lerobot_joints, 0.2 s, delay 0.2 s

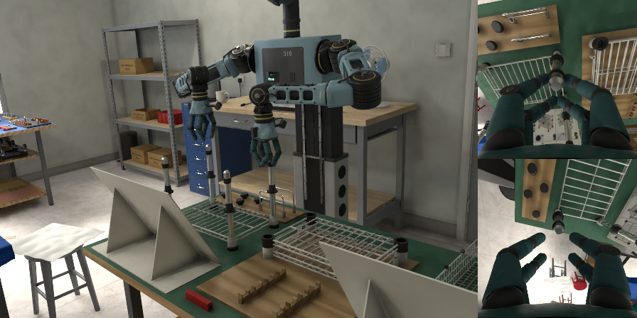R joints 55 51 -60 125 74 -103 53, 382 -173 284, 0 0 -100, 97 23 0, 34, tips 19 -25 131, 19 25 131, -19 26 131, -19 -26 131. L joints 65 47 -79 118 72 -91 -30, 396 145 232, 0 0 -100, 16 99 0, 18, tips 18 15 130, 19 -18 131, -19 -5 126, -19 6 126. Torso joints 830. Base. Camera 1423 1076 627, -67 -69 -26, -70 71 -7
{"right_j1.pos": 55.4, "right_j2.pos": 51.3, "right_j3.pos": -59.6, "right_j4.pos": 125.5, "right_j5.pos": 73.8, "right_j6.pos": -103.4, "right_j7.pos": 53.2, "right_grip.pos": 30, "right_thumb_x.pos": 18.6, "right_thumb_y.pos": -24.9, "right_thumb_z.pos": 131.4, "right_index_x.pos": 18.6, "right_index_y.pos": 25.2, "right_index_z.pos": 130.9, "right_middle_x.pos": -18.6, "right_middle_y.pos": 25.6, "right_middle_z.pos": 130.8, "right_ring_x.pos": -18.6, "right_ring_y.pos": -25.7, "right_ring_z.pos": 131.0, "left_j1.pos": 65.1, "left_j2.pos": 47.5, "left_j3.pos": -79.1, "left_j4.pos": 118.3, "left_j5.pos": 71.6, "left_j6.pos": -91.1, "left_j7.pos": -30.1, "left_grip.pos": 16, "left_thumb_x.pos": 18.5, "left_thumb_y.pos": 15.4, "left_thumb_z.pos": 130.2, "left_index_x.pos": 18.6, "left_index_y.pos": -18.5, "left_index_z.pos": 131.0, "left_middle_x.pos": -18.6, "left_middle_y.pos": -4.7, "left_middle_z.pos": 125.9, "left_ring_x.pos": -18.6, "left_ring_y.pos": 5.5, "left_ring_z.pos": 125.7, "t1.pos": 830.2, "forward.pos": 0.0, "left.pos": 0.0, "turn_left.pos": 0.0}

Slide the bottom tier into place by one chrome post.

{"right_j1.pos": 55.4, "right_j2.pos": 51.3, "right_j3.pos": -59.6, "right_j4.pos": 125.6, "right_j5.pos": 73.8, "right_j6.pos": -103.4, "right_j7.pos": 53.3, "right_grip.pos": 30, "right_thumb_x.pos": 18.6, "right_thumb_y.pos": -24.9, "right_thumb_z.pos": 131.4, "right_index_x.pos": 18.6, "right_index_y.pos": 25.1, "right_index_z.pos": 131.0, "right_middle_x.pos": -18.6, "right_middle_y.pos": 25.3, "right_middle_z.pos": 130.8, "right_ring_x.pos": -18.6, "right_ring_y.pos": -25.4, "right_ring_z.pos": 130.9, "left_j1.pos": 65.8, "left_j2.pos": 46.8, "left_j3.pos": -79.8, "left_j4.pos": 118.6, "left_j5.pos": 71.4, "left_j6.pos": -91.1, "left_j7.pos": -38.3, "left_grip.pos": 2, "left_thumb_x.pos": 18.5, "left_thumb_y.pos": -7.6, "left_thumb_z.pos": 117.7, "left_index_x.pos": 18.6, "left_index_y.pos": 18.3, "left_index_z.pos": 108.1, "left_middle_x.pos": -18.6, "left_middle_y.pos": 15.3, "left_middle_z.pos": 112.9, "left_ring_x.pos": -18.6, "left_ring_y.pos": -14.3, "left_ring_z.pos": 112.8, "t1.pos": 830.4, "forward.pos": 0.0, "left.pos": 0.1, "turn_left.pos": 0.0}
